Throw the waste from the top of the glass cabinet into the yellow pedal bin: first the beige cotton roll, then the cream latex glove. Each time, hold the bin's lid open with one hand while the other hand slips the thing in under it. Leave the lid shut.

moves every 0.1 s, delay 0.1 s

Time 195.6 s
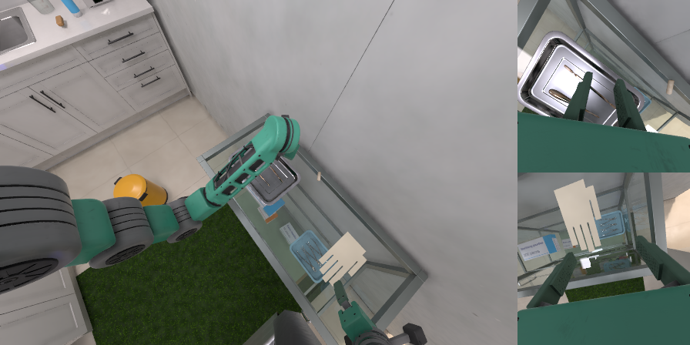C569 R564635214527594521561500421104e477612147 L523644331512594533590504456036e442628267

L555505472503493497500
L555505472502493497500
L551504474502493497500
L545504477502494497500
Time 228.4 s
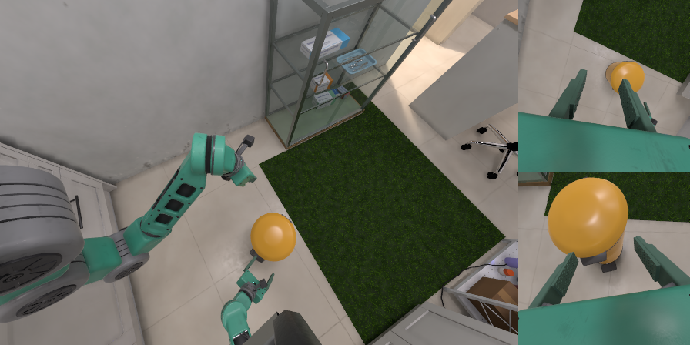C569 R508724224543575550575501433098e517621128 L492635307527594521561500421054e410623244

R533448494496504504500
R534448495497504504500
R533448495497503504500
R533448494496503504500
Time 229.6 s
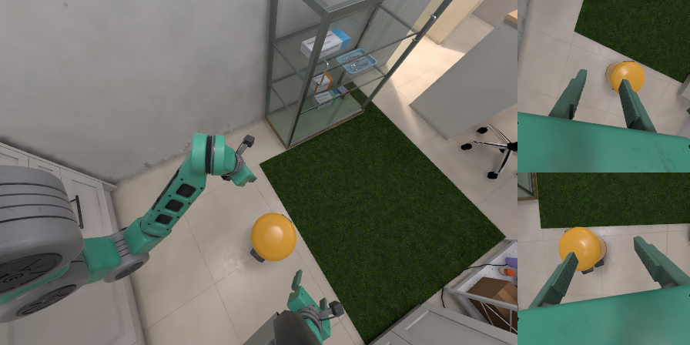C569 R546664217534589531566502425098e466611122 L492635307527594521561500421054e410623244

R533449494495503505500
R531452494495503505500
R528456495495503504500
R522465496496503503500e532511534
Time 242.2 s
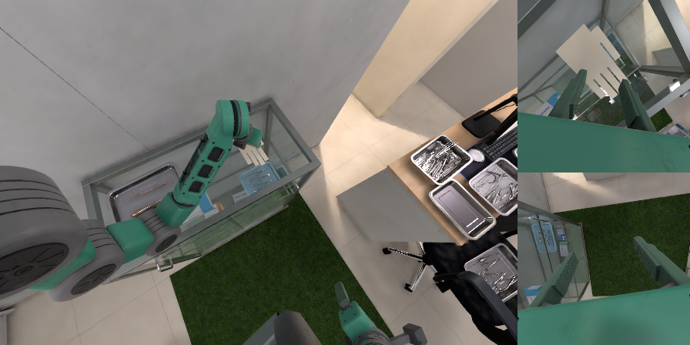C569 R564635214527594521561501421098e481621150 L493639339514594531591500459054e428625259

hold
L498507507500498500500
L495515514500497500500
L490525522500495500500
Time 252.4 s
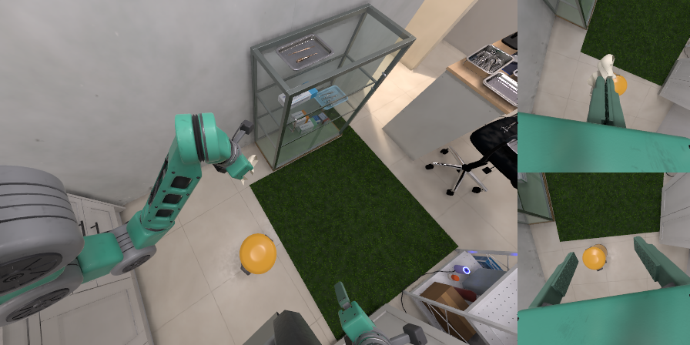C569 R564635214527594521561500421098e481621150 L492620307527594521561500421001e416619249

B460491501
B463492501
B467492500
B471493499
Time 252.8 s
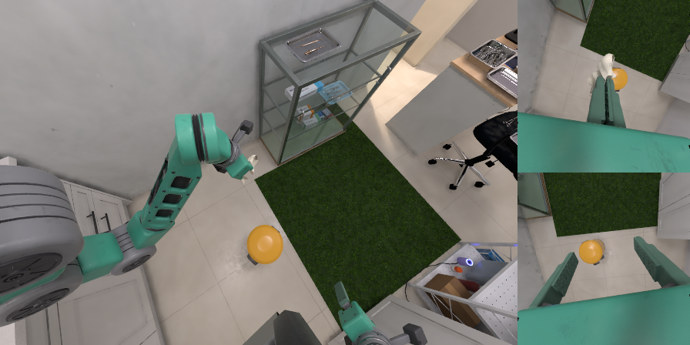C569 R564635214527594521561500421098e481621150 L492620307527594521561500421001e416619249

B475494500
B479495500
B483496500
B488497500
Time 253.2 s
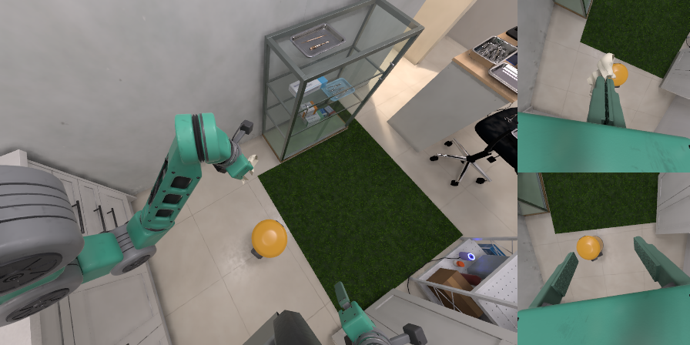C569 R564635214527594521561501421098e480621149 L492620307527594521561500421001e415619248

B492499500
hold
hold
hold
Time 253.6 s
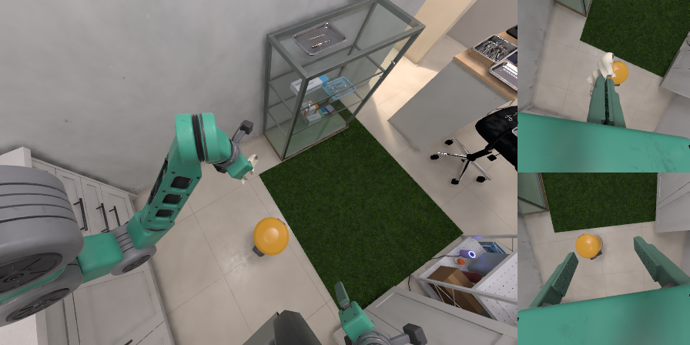C569 R564635214527594521561501421098e481621150 L492620307527594521561500421001e416619249

hold
hold
hold
hold
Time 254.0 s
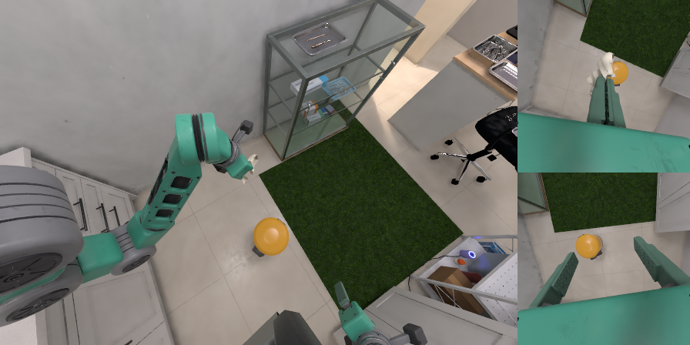C569 R564635214527594521561501421098e481621150 L492620307527594521561500421001e416619249

hold
hold
hold
hold
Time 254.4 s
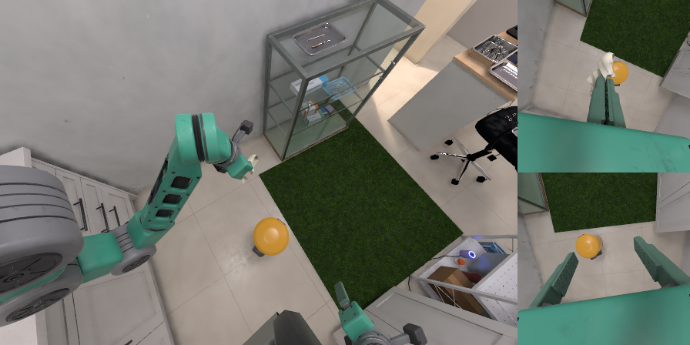C569 R564635214527594521561501421098e481621150 L492620307527594521561500421001e416619249

hold
hold
hold
R500502500 L500502500
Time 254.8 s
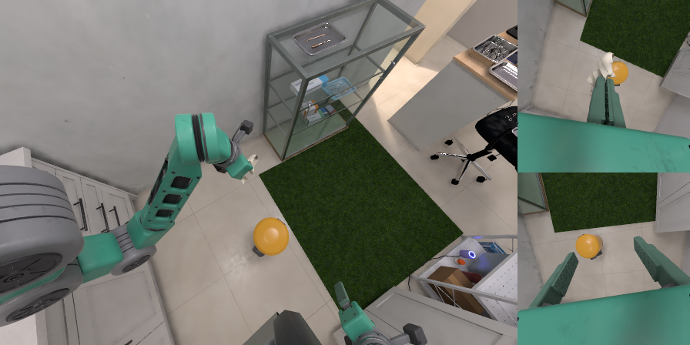C569 R564635214527594521561501421098e481621150 L492620307527594521561500421001e416619249

R500505500e500505500 L500505500e500505500
R500510500e500511500 L500510500e500510500
R500515500e501517500 L500515500e501516500
R500520500e500520500 L500520500e500520500
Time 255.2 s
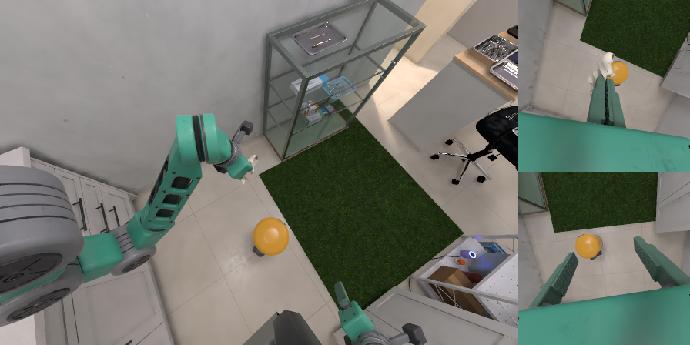C569 R564636214527594521561501421098e480621150 L492620307527594521561500421001e416619249

R500524500e499522499 L500524500e499523499
R500529500e498523498 L500528500e498526499
R500529500e498525499 L500528500e499526499
R500527500e499526499 L500527500e500526500
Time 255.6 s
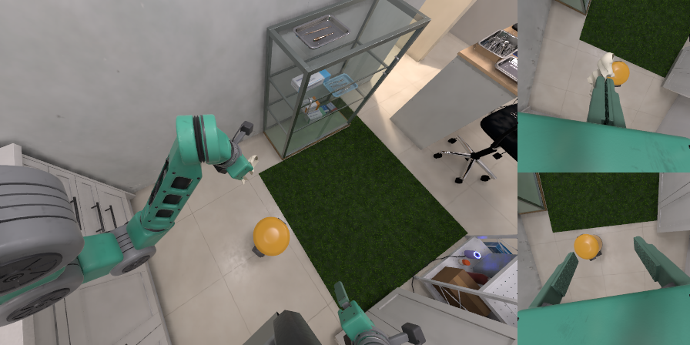C569 R564636214527594521561500421098e480621150 L492621307527594521561500421001e415620248

R500525500e500526500 L500526500e500526500
R500525500e500526500 L500526500e500526500
R500524500e500525500 L500524500e500525500
R500524500e500525500 L500525500e500524500
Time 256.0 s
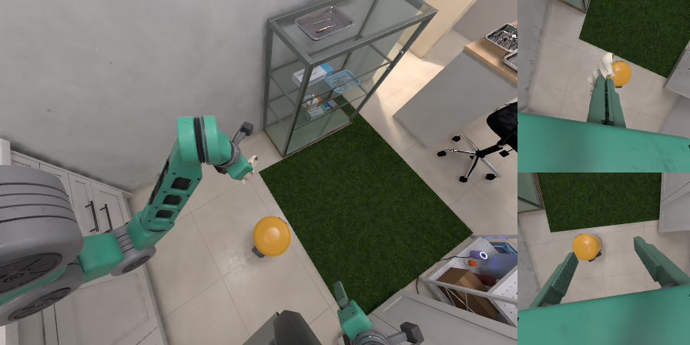C569 R564637214527594521561501421098e480621149 L492622307527594521561500421001e415620248

R500525500e500525500 L500525500e500525500
R500525500e500525500 L500526500e500525500
R500524500e501524500 L500523500e501524500
R500523500e500524500 L500523500e500524500
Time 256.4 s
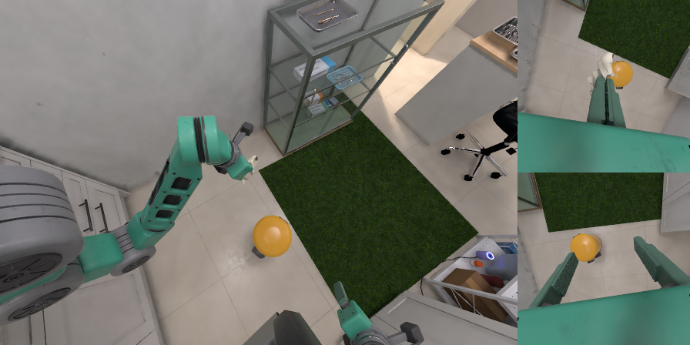C569 R564637214527594521561501421098e480621149 L492622307527594521561500421001e415620248

R500524500e500524500 L500524500e500524500
R500525500e500524500 L500525500e500525500
R500525500e500525500 L500525500e500525500
R500524500e500525500 L500524500e500524500
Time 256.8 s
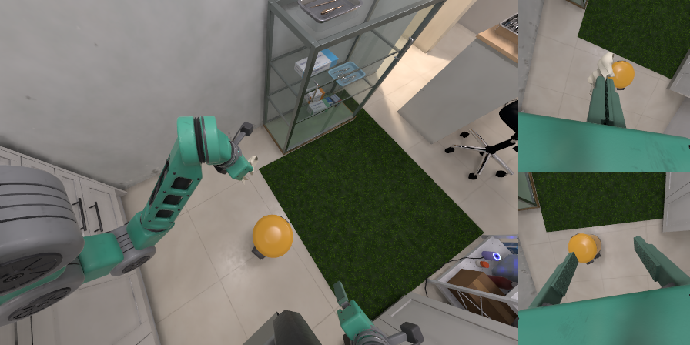C569 R564637214527594521561501421098e480621149 L492622307527594521561500421001e415620248

R500524500e500525500 L500524500e500524500
R500525500e500524500 L500524500e500524500
R500524500e500524500 L500524500e500524500
R500522500e501524500 L500523500e500524500
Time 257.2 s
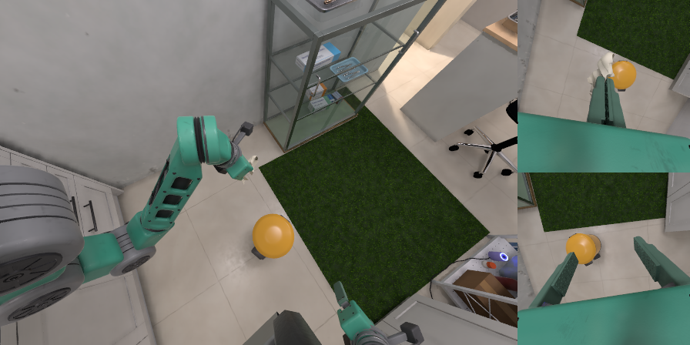C569 R564637214527594521561501421098e480621149 L492622307527594521561500421001e415620248

R500522500e501524500 L500523500e500524500
R500523500e500524500 L500523500e500524500
R500522500e501523501 L500521500e501522501
R500517500e502522501 L500517500e502520502
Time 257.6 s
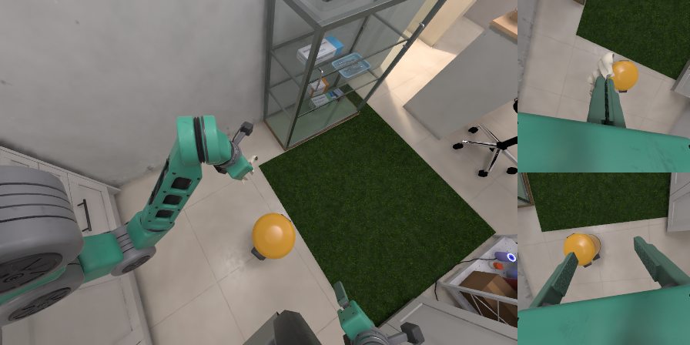C569 R564637214527594521561501421098e480621150 L492621307527594521561500421001e415620248

R500511500e502516501 L500512500e502514501
R500507500e501510501 Le501509501
Re500503500 L500502500
R500501500
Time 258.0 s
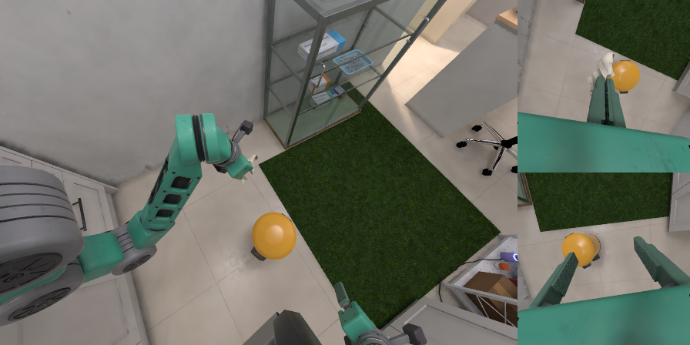C569 R564635214527594521561501421098e481621150 L492620307527594521561500421001e416620249

hold
hold
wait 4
R499502500 L500502499
R494509501501499499500 L498509497500499500500
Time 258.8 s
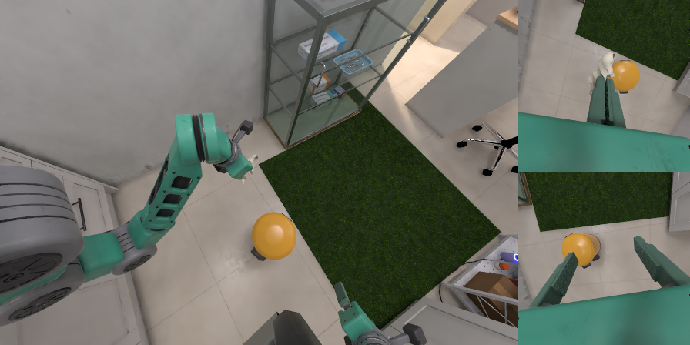C569 R564635214527594521561501421098e481621150 L492620307527594521561500421001e416620249

R488519503502499498500 L496519495
R479531504503498497500 L491533491500498500500
R473539504503498497500 L489544488500497500500
R469545505504497496500 L487551486500496500500e457496472
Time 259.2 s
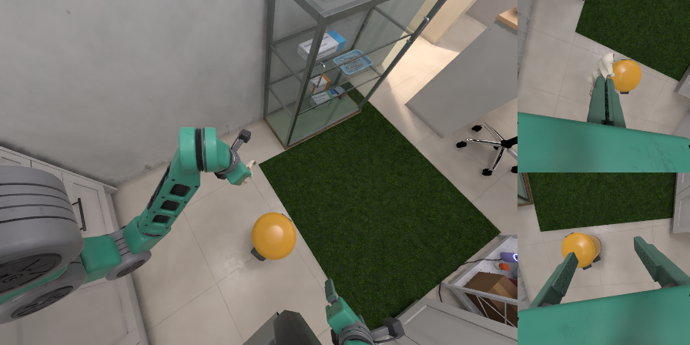C569 R558644215529593524562501422098e475621144 L490629305527594522563500422001e411622246

R468548506505497495500 L487554486501496499500
R467550506505497495500 L487555485501496499500e455482474
R467550507505497495500 L487555485501496499500e459480479
R467549507505496495500 L488554485500496499500
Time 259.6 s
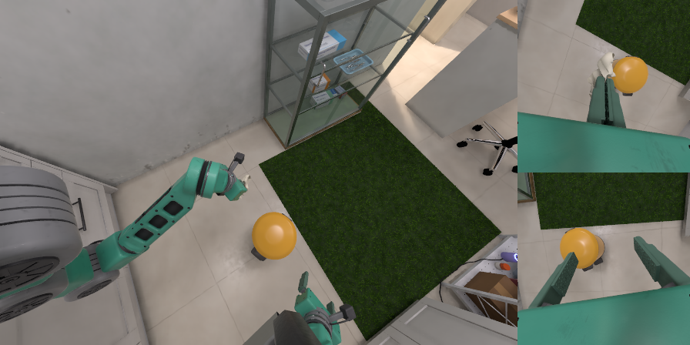C569 R545664217534589531565501424098e467612122 L484652299526594524567501426001e391616234

R467550507506496495500 L488555486501496499500
R467550506506496495500 L487555486501496499500
R467550506505497495500 L486556485501496499500
R467550507505497495500 L487555486500496499500
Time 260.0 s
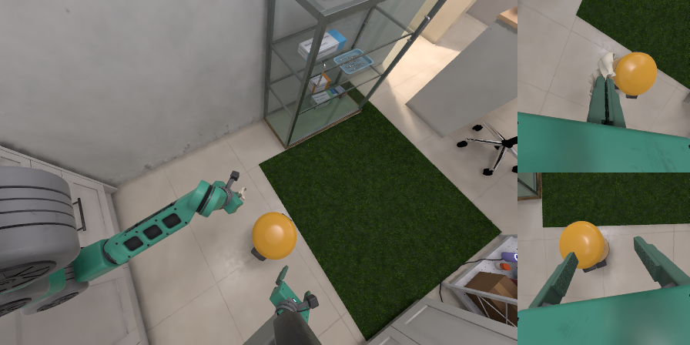C569 R533681219538585537569501427098e475608111 L480670294525593526571500429001e383612231

R467550508505496495500 L488555486500496499500
R467550507505496496500 L488555486501496499500
R466549507505496496500 L487555485501497499500
R466550507505497496500 L487552486501497499500
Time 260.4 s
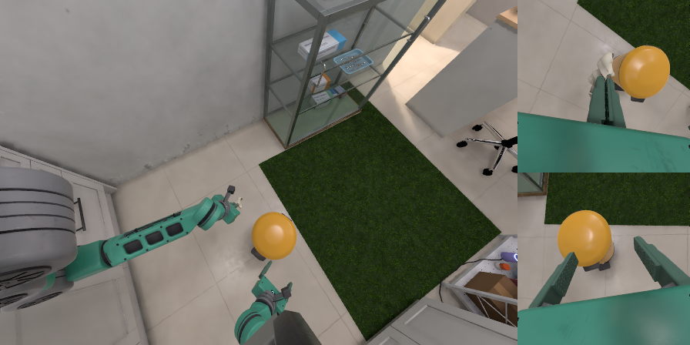C569 R519702222542579545572501431098e504612109 L474695288524593528575500434001e375610235

R466549507505497496500 L489546488500497500500
R467548507505497496500 L491536491500497500500
R467548506504496496500 L493526494
R468545506504497496500 L496514496
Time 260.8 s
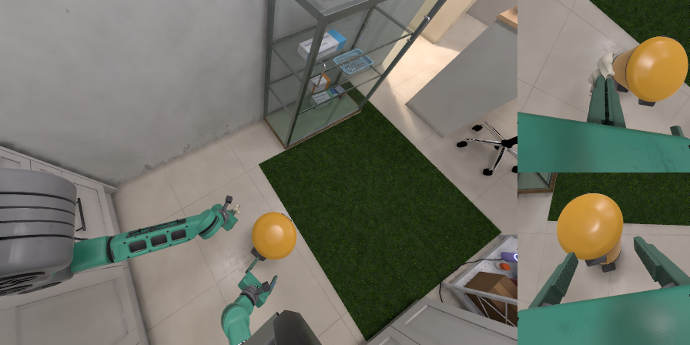C569 R508719225545573551575500434098e517618122 L471709284524593529577501437001e374611239

R470542505503497497500 L498506498
R476533504503498498500
R483525503502498498500
R491514501
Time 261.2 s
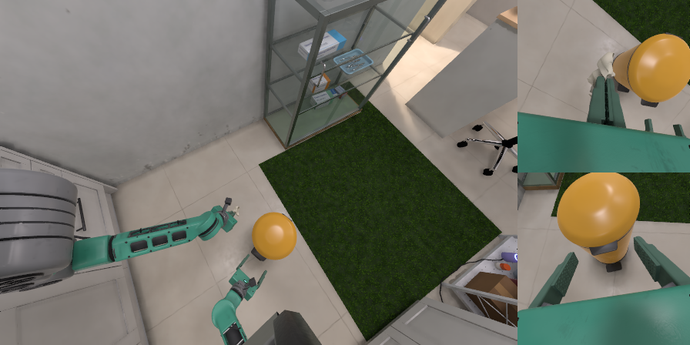C569 R497734227546568556577500436098e518626140 L470711283523593529577500437001e374611240

hold
hold
hold
hold
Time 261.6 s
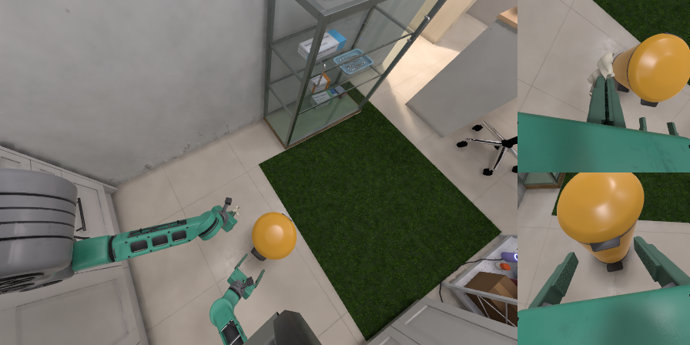C569 R496736227546568557578500437098e516627144 L470711283524593529577500437001e374611240

hold
L500500501
hold
hold
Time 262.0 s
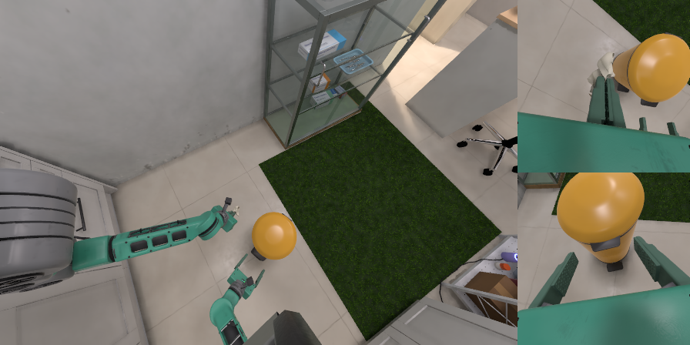C569 R496736227546568557578500437098e516627144 L470711283524593529577500437001e374611240

hold
hold
hold
hold
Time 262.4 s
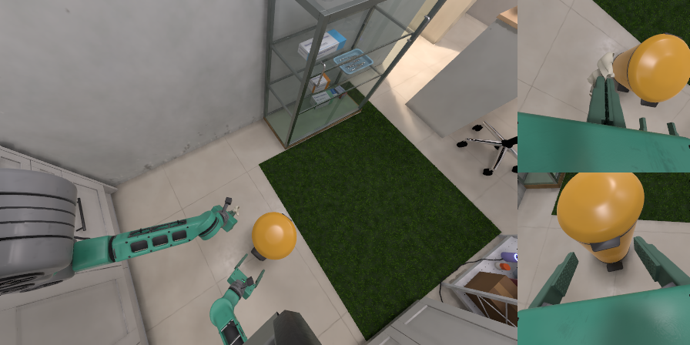C569 R496736227546568557578500437098e516627144 L470711284524593529577500437001e374611240

hold
hold
R502508502
R504518505
R506528509
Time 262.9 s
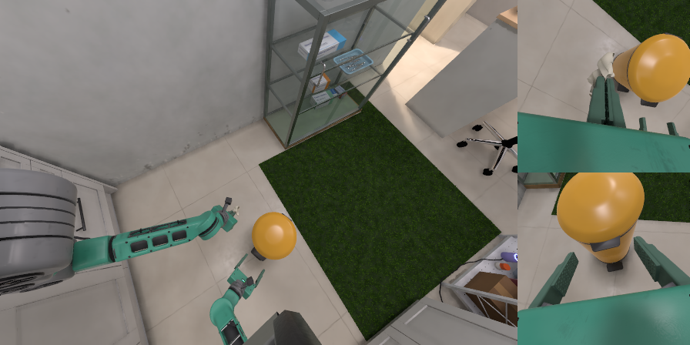C569 R496738227546568557578500437098e514628145 L470711284524593529577500437001e374611240

R508533511
R509532512
R509527512
R509521511
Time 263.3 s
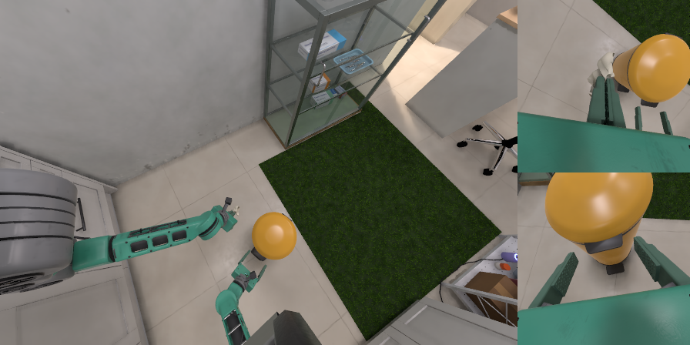C569 R499749231546568557578500437098e506630151 L470711284523593529577500437001e374611240

R508514509
R505508505
hold
hold
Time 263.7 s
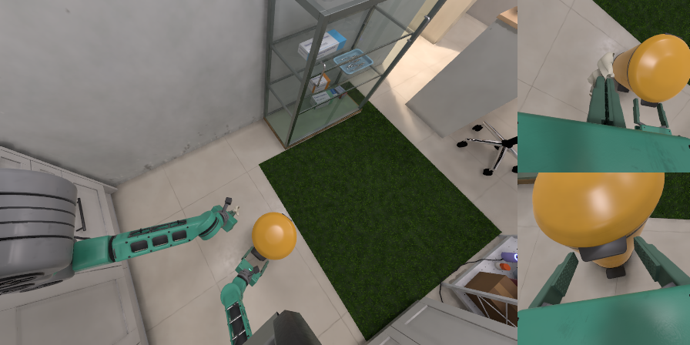C569 R502755235546568557578500437098e500632157 L470711284524593529577500437001e374611240

hold
hold
hold
R500500500500499500462
hold
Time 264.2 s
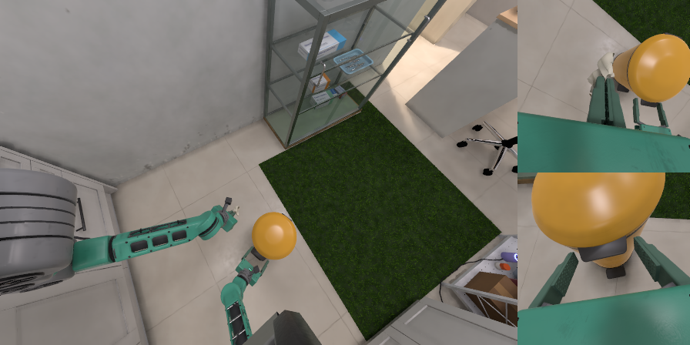C569 R502755235546568557578500437098e500632157 L470711284524593529577500437001e374611240

R500500500500500500500
R500500500
hold
hold
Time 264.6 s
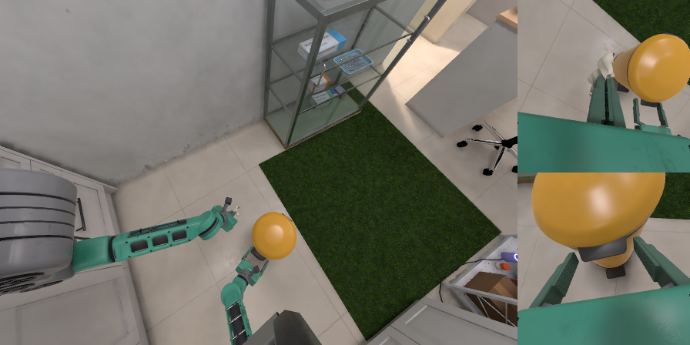C569 R502755235546568557578500437089e500632157 L470711284524593529577500437001e374611240

hold
hold
hold
hold
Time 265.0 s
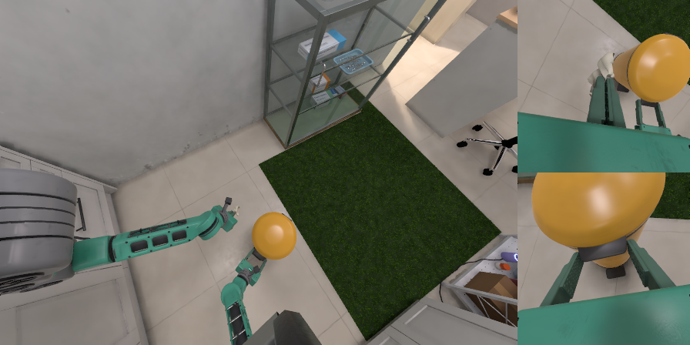C569 R502755235546568557578500437075e500632157 L470711284524593529577500437001e374611240

hold
hold
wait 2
R500492500497500502500
R500484500494500505500
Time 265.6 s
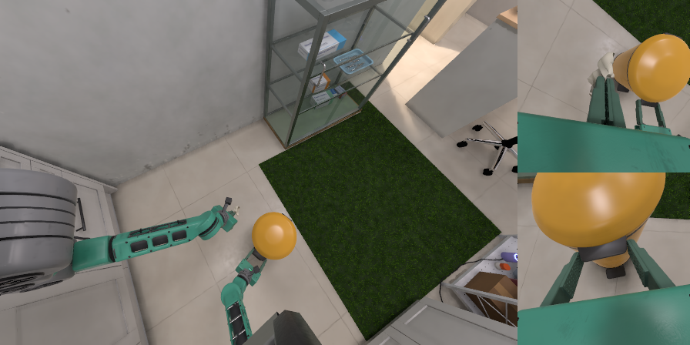C569 R502755235546568557578500437075e500632157 L470711284524593529577500437001e374611240

R501472500490500508500
R502463502488500510500
R504456504486501512500
R506455507486501512500
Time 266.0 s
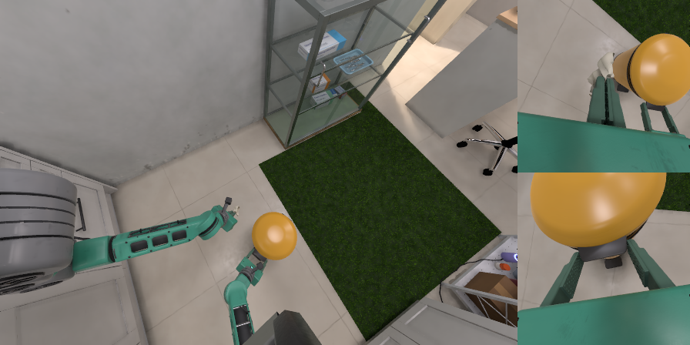C569 R502742235535583543578499438075e505628140 L470711284524593529577500437001e374611240

R508456510485501513500
R510456512485501513500 L501500499
R512457515485501513500 L508501494501499499500
R514459517485501513500 L518503489
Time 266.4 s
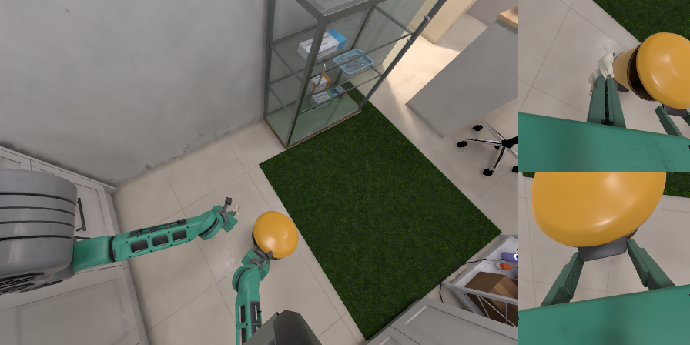C569 R505726239522594526579499438074e500627136 L471711283524593529577500437001e374611240

R516461520484501513500 L530506481502500498500
R518462523484502513500 L540508475503500498500
R520465525485502513500 L547509470503500497500
R522467527485502513500 L551509468503500497500
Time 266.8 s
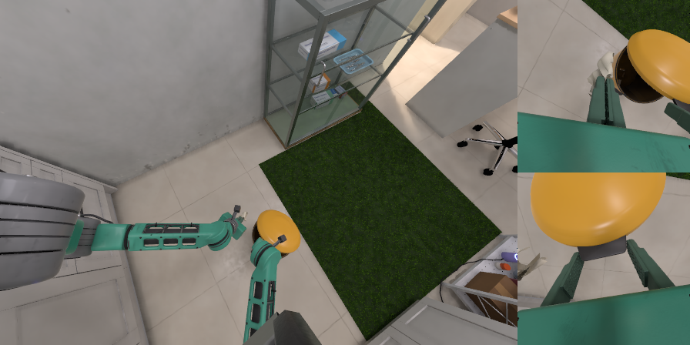C569 R511712246505600504579499438074e495629149 L483713276526591533578501437001e378616255

R524470529485502513500 L551509467503500497500
R525473531485502513500 L550511469503500497500
R525477531485502513500 L545517473
R525481530486502512500 L539524478
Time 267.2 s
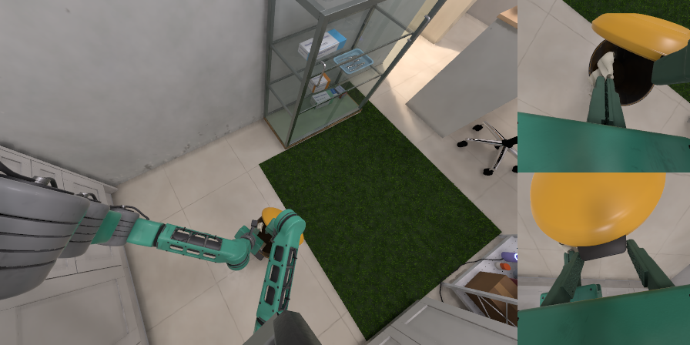C569 R519700256487598482579499438074e500629174 L502718264529588538578501438001e396625263

R521486525490502509500 L530531486
R515492518494502506500 L521537491497501501500
R507498508497501503500 L513541495496501503500
L508541498495500503500
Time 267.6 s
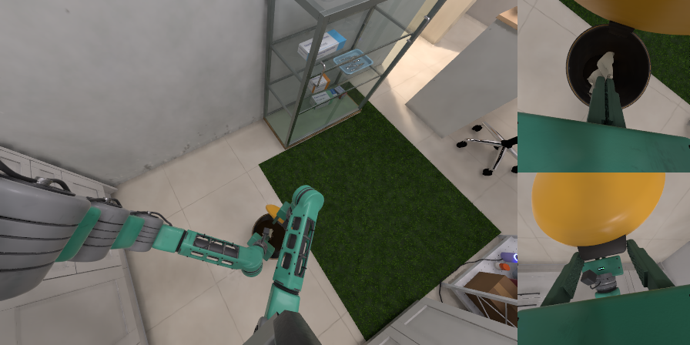C569 R526694265476592469579500438074e509622195 L513730258529589536578500437001e413630259

L507541500495500503500
R500503499 L506541500496500503500
L507541500496500503500
L507539500496500503500
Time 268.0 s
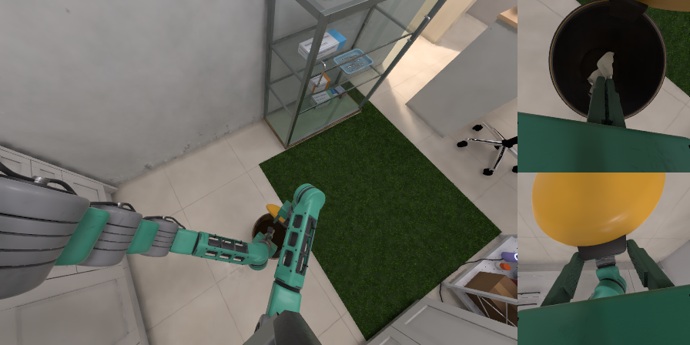C569 R526694265476592469579500438074e509621197 L516749258524592531578501437001e429631255

L506533500496500503500
L505525500
L503514500498500501500
hold
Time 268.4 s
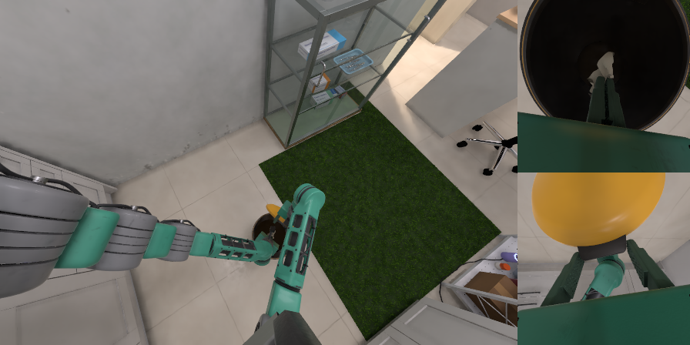C569 R526694265476592469579500438074e509621197 L518759258522594527578500437001e442630253

hold
hold
hold
hold
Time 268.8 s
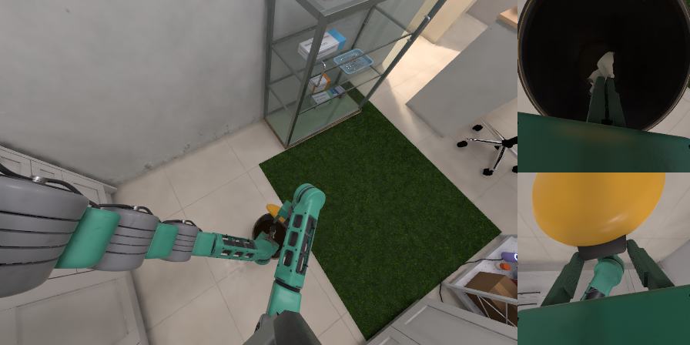C569 R526694265476592469579500438074e510621197 L518759258521594527578500437001e442630253

L500500500500500500540
L500500500500500500540
L500500500500500500540
L500500500500500500540
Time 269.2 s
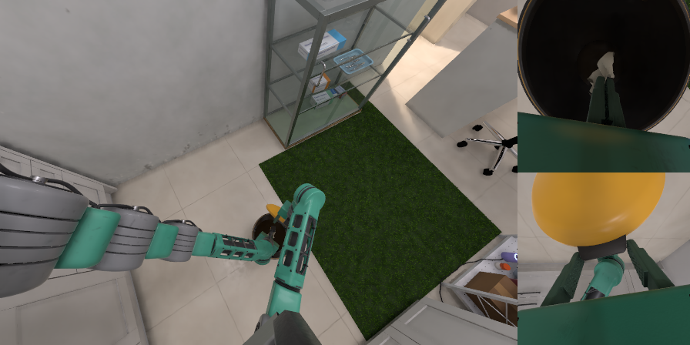C569 R526694265476592469579500438074e510621197 L518759258521594527578500437001e442630253

L500500501500500500540
L500500501500500500540
L500500500500500500537
hold
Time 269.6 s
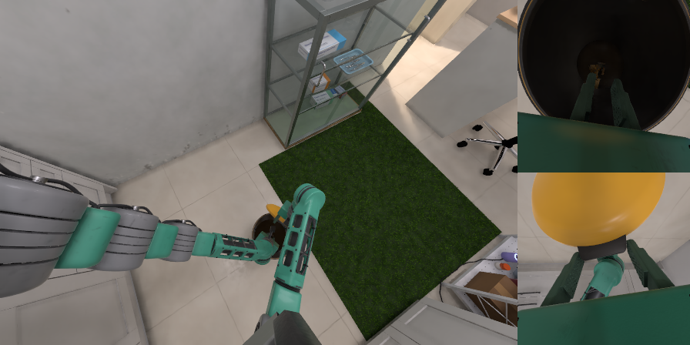C569 R526694265476592469579500438074e510621197 L518759258521594527578500437035e441630253

hold
hold
hold
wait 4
L497490500501500499500
